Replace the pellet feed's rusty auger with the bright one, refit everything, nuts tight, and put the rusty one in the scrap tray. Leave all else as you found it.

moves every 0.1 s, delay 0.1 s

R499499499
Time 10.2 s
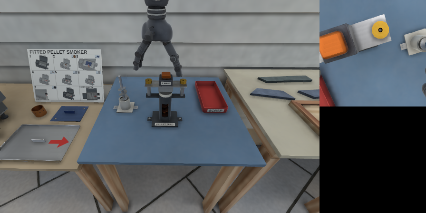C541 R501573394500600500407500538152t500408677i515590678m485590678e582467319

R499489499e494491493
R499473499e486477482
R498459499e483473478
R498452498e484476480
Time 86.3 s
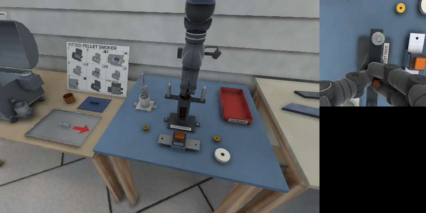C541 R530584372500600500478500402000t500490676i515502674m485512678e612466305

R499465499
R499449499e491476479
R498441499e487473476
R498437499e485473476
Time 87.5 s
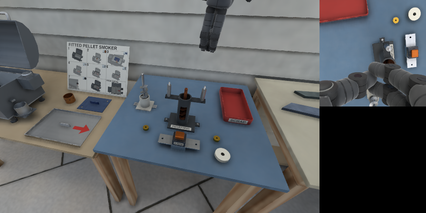C541 R547548383496600502454500411000t500495674i515503675m485503675e610449286

R552524530503521503500t500505498i500499500m500497499e536527508
R551524529504521502500t500499500i500504502m500502501e534527507
R553525530504521502500t500497501i500506502m500503501e532528506
R554525531504522502500t500497501m500503501e530529506
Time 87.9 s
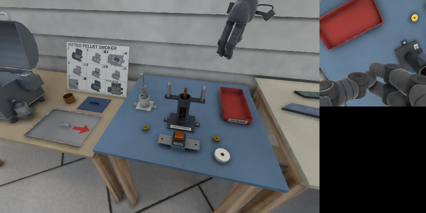C541 R570559395493599508429500429000t500494675i515504676m485505676e625460289

R553525531504521502500e530531508
R551524530505521501500e529533509
R547522527505519501500t500502499i500498500m500498500
R536516521504515500500t500510495i500492497m500493497
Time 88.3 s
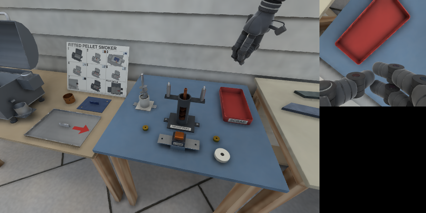C541 R593570408493599515411500454000t500491675i515509677m485507677e637472291

R524509514503510500500t500516491i500487494m500487494
R509503507502505499500t500513494i500490496m500490496
Rt500505497i500496498m500495498
R498498500t500499501i500501501m500501501
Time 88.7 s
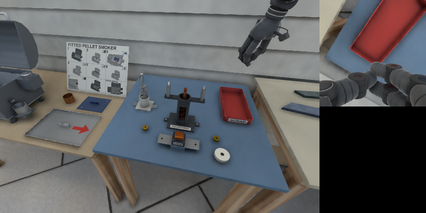C541 R602574414494598519406501466000t500495674i515505676m485505676e642479293

Rt500496501i500503501m500502501
R497499499t500497501i500503501m500502501
R484497491499495500500t500495501i500505501m500505501
R467495481498488499500t500489501i500511501m500512501
R452493473497482498500t500484502i500515501m500517501e487487500
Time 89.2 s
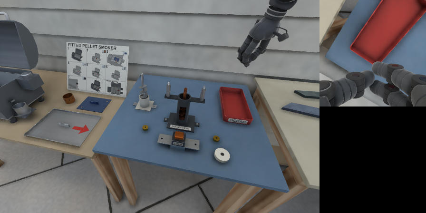C541 R600574412494598518407501463000t500491675i515508677m485507677e642478293

R444493468496479498500t500486501i500514500m500515500e482484502
R440492466496477498500m500509500e480483503
R440493466496477498500i500504500e479484504
R439493465496477497500t500499500i500501500m500501500
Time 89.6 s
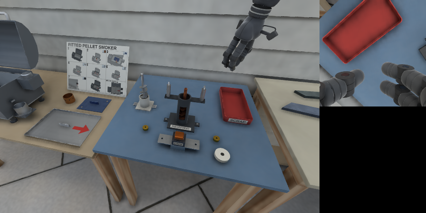C541 R581572402493599513419502442024t500476677i515522678m485522678e635471292

R440493465496477497500
R440493466496478497500t500501500
R439493466496478497500e466483507
R441495466496478497500e465483507
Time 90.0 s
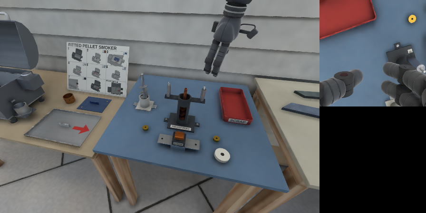C541 R553569386495600505446502416028t500474676i515524678m485524678e624464294

R445498469497479497500e467487508
R461507478498484497500
R478515488499489498500
R491513495499494500500
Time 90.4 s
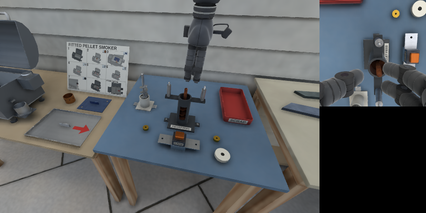C541 R532569373500600501472501404027t500475676i515524678m485524678e610457297

hold
hold
R498498499500500500500
hold
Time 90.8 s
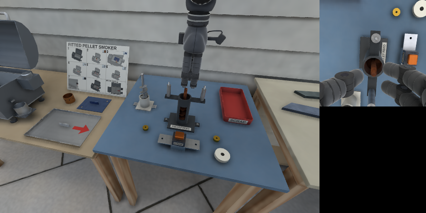C541 R530573372500600500478500403027t500475676i515524678m485524678e609458298

hold
R499509500t500505500i500496500m500495500
R499519500
R499524500i500496500m500495500
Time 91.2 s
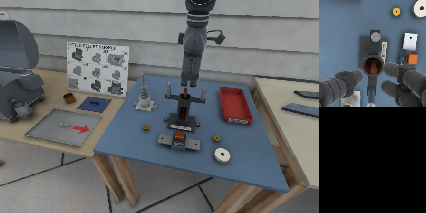C541 R530574372500600500478500402025t500476676i515524678m485524678e610459299

R499521500t500505500i500496500m500495500
R499515499i500496500m500495500e502507507
R498507499t500505500i500496500m500495500
R498501499t500505500i500496500m500495500
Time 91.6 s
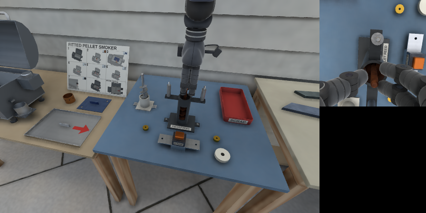C541 R530584372500600500478500403013t500482676i515519678m485517678e610463303

R499500499t500505500i500496500m500495500
Rt500505500i500496500m500495500
Rt500499500i500496500m500500499
Ri500496500m500500499
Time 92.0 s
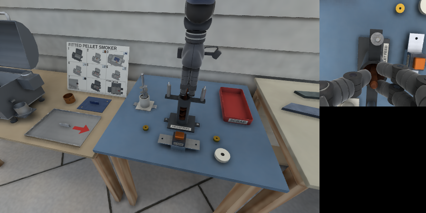C541 R530584372500600500478500402005t500487677i515514678m485514679e611464304

Ri500496500
Ri500496500
Rt500501500i500499500
Rt500508497i500496498m500495498
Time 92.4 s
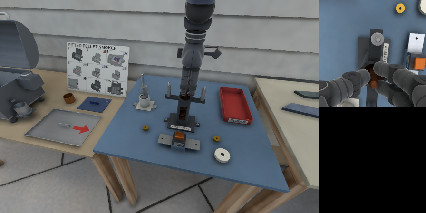C541 R530584372500600500478500402004t500485677i515510678m485514678e611464304

Rt500514494i500492496m500489496
Rt500510496i500494497m500491497
Rt500506498i500498499
hold
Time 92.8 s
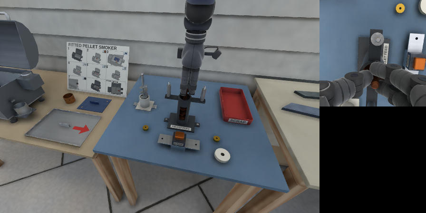C541 R530584372500600500478500402000t500489675i515504675m485514678e611464304

hold
R499496499i500499500
R498493499
R498489499t500507497m500490496
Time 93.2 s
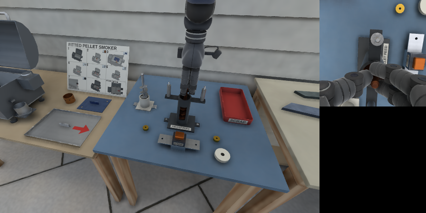C541 R530584372500600500478500403000t500489676i515504675m485513678e611463303

R498484500t500506498m500491497
R499477500t500508497i500498499m500490496
R499473499t500509496i500497499m500488496
R499473499t500511494i500495498m500486494
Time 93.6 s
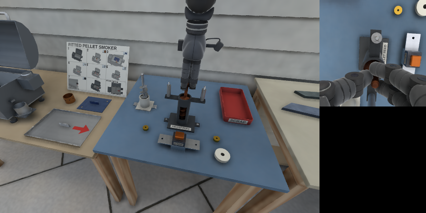C541 R530577372500600500478500402000t500489676i515504675m485513678e610461301

R499476500t500513494i500494498m500485494e495490490
R498485500t500514493i500493497m500483493e496493494
R498494499t500515493m500483492e498498499
Ri500493497m500482492e500501501
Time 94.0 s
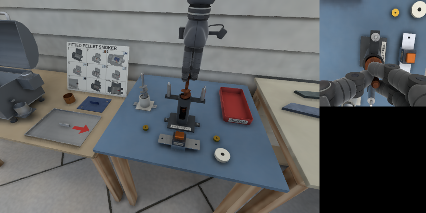C541 R530569372500600500478500402000t500490676i515502675m485513678e609457297

hold
R499496499
R498482499
R498467500
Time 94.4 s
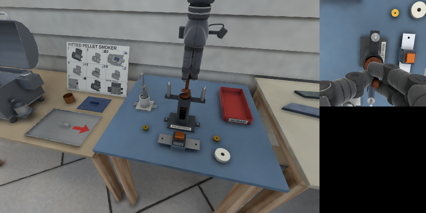C541 R530568372500600500478500402000t500490676i515501675m485513678e609456296

R498453500e489480481
R499447499e486477478
R503452501500503500500e490482481
R510465506500506501500e498491488
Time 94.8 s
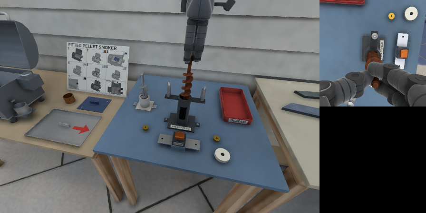C541 R530549372500600500478500403000t500490676i515501675m485513678e605449289

R525487516501511502500e513504497
R539506524501516503500e526515504
R549519528501519503500e534523508
R552522530502520503500e537525508
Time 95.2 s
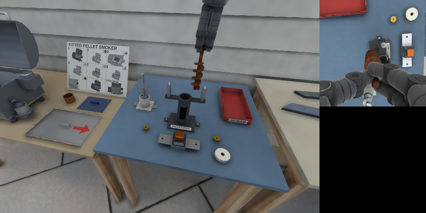C541 R540545378497600501463500407000t500490676i515501675m485513678e610449287

R551523529503521503500e537527508
R551523530503521503500e535527507
R552524530504521502500m500481492e533527506
R553524530504521502500e530527505
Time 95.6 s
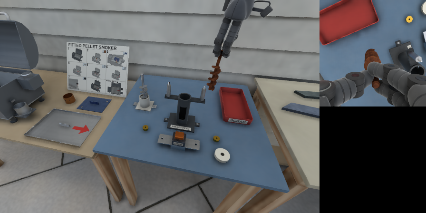C541 R565557393492600506434499425000t500490675i515501675m485513678e624460289

R551523529504521502500e528527505
R551522530505521501500e525527506
R549522529505520501500e523526506
R545521527504518501500e519524506
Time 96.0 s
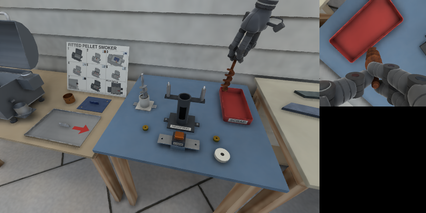C541 R588568406492599513414500448000t500490675i515501675m485513678e636471291

R535515521504515500500
R522509513503510500500
R509502506502505500500
R501498502i500493497m500480491
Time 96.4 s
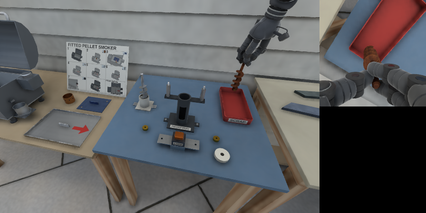C541 R602575413494598518406500465000t500490675i515501675m485513679e641478293

R498497500501500499500
hold
R499499500
R501508506
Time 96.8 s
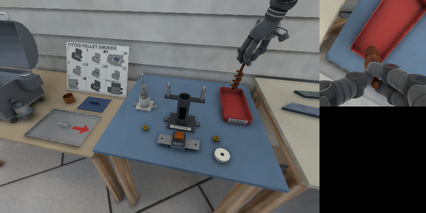C541 R602575414494598519406501466000t500490675i515501675m485513679e642479293

R502517511
R502522510
R501520505
R499514500501500500500
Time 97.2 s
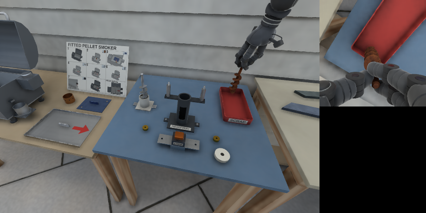C541 R603581417494598518406501466000t500490675i515501675m485513679e642483297

R498509497e504506502
R497503490e506502496
R495502481e510502490
R493507469e517504484
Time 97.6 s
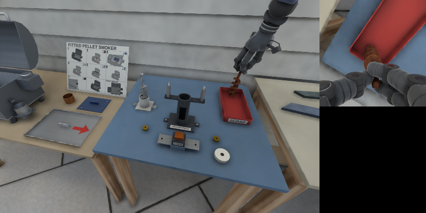C541 R603586415494598519406501466000t500490675i515501675m485513678e644485296

R492512461t500514494m500479490e521505481
R491518459499500500500e521507482
R491522461497500501500e518510486
R492526465t500517492m500486494e515512491
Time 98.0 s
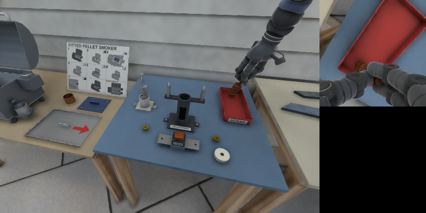C541 R599592400494598520406501466000t500491675i515501675m485509677e652485288

R493530468496500500500e514514494
R495534473496500500500e511516500
R496538478e508518505
R497541484495500500500e506520510
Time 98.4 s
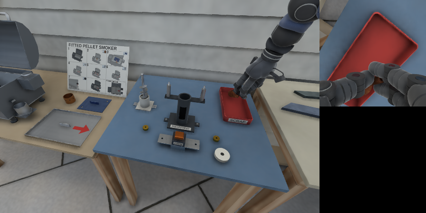C541 R597603388493598518406500465000t500492675i515502676m485514678e659490283

R497538488495500500500e504520512
R497531493t500514493m500478491e504518510
R498523496e503514508
R499516498e503510505
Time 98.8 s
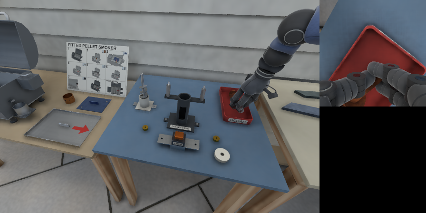C541 R596619383493599513406498465000t500492675i515501676m485515679e661497286

R499508500e502507503
R499503500e501505502
Re501503501
hold
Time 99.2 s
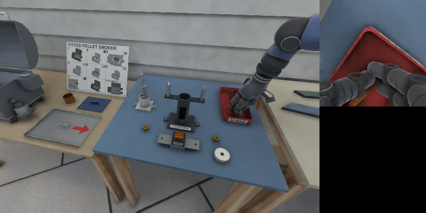C541 R596622383493599513406498465000t500492675i515501676m485515679e661500288

hold
R499499500t500510495i500494497m500483493
R499498500t500504499i500498499m500494498
Rt500499500i500501500m500501500
R499498499t500498500i500502500m500502500
Rt500497500i500504500m500503500
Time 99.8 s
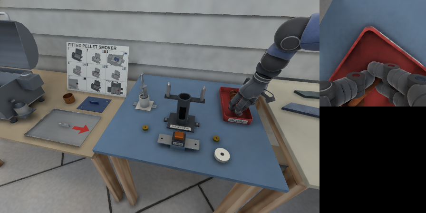C541 R596622383493599513406498465000t500491676i515502676m485516680e661499288

Rt500496500i500505500m500503499
Rt500488501i500517502m500509499
R499492500t500493501i500513502m500504498
R499475500t500490501i500519502m500507499
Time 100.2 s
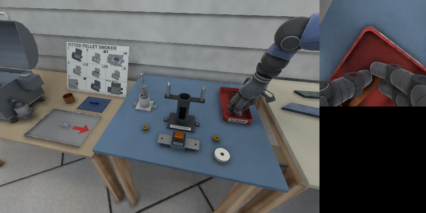C541 R596622383493599513406498465006t500486676i515508676m485521679e661499288

R495460500500499500500t500494500i500511501m500501499e495481491
R487455501499495500500t500494500i500506500e489476495
R474460503499491499500i500501500m500498500e481477506
R457470507498488499500e471480520
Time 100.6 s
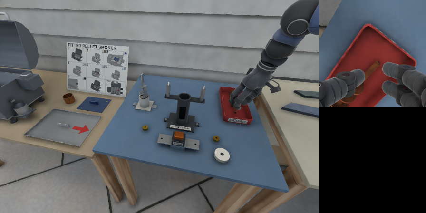C541 R595611383493599513407498464026t500477676i515524678m485526678e658492285

R444478510498486498500e463482529
R437481511498485498500e458484533
R437481510498485498500e457485531
R438482509498485499500e456486529
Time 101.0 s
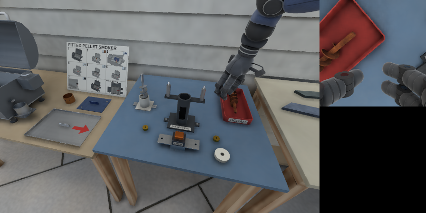C541 R573598387493599509417499445027t500474676i515524678m485524678e643483296

R437482509499484499500e453486528
R438482510499485498500
R437482510499485498500
R436482511499485498500e446488523
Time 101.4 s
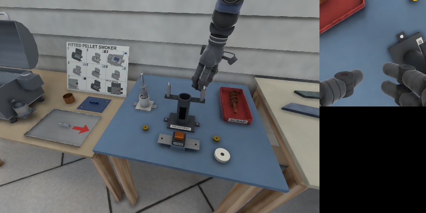C541 R547591391494600505431499428027t500474676i515524678m485524678e623476307

R437482510499485498500e444488520
R437481510499485498500e442489517
R437482510500485498500e440491515
R438483510500485498500e439491512
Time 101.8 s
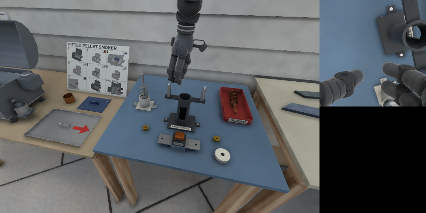C541 R521583396497600502449500414027t500474676i515524678m485524678e598470316

R439483509500485498500e438492509
R440483509500485499500e438494507
R448486508500487499500
R462488506500491499500
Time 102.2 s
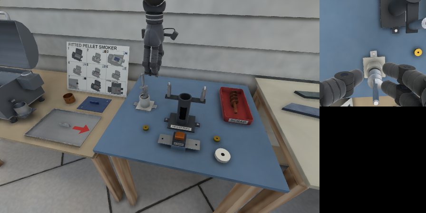C541 R496576400499600500469500405027t500474676i515524678m485524678e572466319

R477493503501495499500
R490496501501498500500
hold
hold
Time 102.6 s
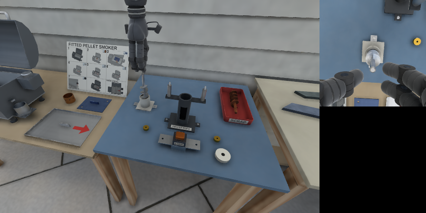C541 R484573403501600500478501402027t500474676i515524678m485524678e559465320

hold
hold
hold
R500499498
hold
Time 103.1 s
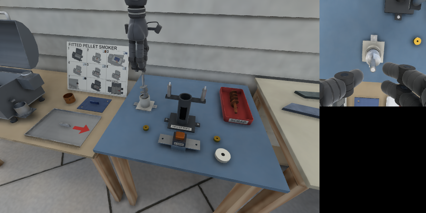C541 R484573403501600501478501403027t500474676i515524678m485524678e559465320

hold
hold
R503508499499499500500t500504500i500496500m500495500
R505518500499499501500
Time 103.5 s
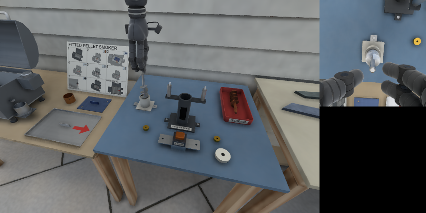C541 R484573402501600501478501403027t500474676i515524678m485524678e559465320

R505523500t500504500i500496500
R503522500t500504500i500496500m500495500
R500515499t500504500i500496500m500495500
R499507499t500504500i500496500
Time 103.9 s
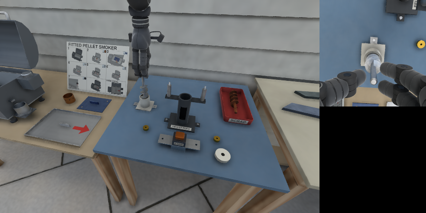C541 R486582403500600500479500402018t500479676i515519678m485519678e563470323

R499502499t500504500i500496500m500495500
Rt500504500i500496500m500495500
Rt500504500i500496500m500495500
Rt500504500i500496500m500498500
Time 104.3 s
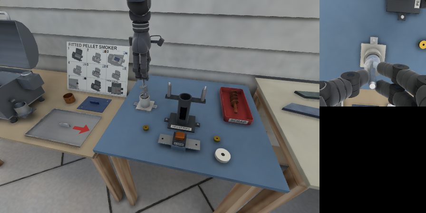C541 R486585403500600500479500402008t500484676i515515678m485514678e563471324

Rt500499500i500496500m500500499
Ri500496500m500500499
Ri500496501
Rt500504499i500499499m500497499
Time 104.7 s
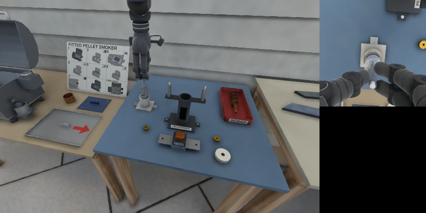C541 R486584403500600500479500402005t500484677i515510678m485513678e563471324

Rt500511496i500495497m500492497
Rt500517493i500490495m500487495
Rt500512495i500493497m500489496
Rt500511495i500495498m500487495
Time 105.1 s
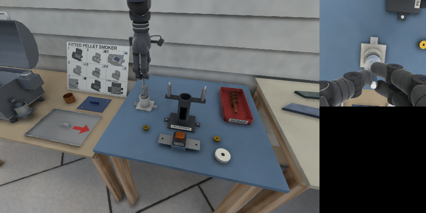C541 R486585403500600500479500402000t500488676i515505675m485513678e563471324

Rt500511495i500497499m500486495
hold
Rt500512495
Ri500496498m500485494
Rt500513494
R499496499i500495498m500484493
R499483499t500514494m500483493
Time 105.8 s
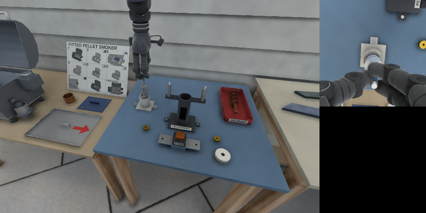C541 R486585403500600500479500402000t500489676i515502675m485513678e563471324

R500468499t500515493i500495498
R500456499i500494497m500482492
R501449497t500516492m500481492e489477480
R509443492499500500500e495473475
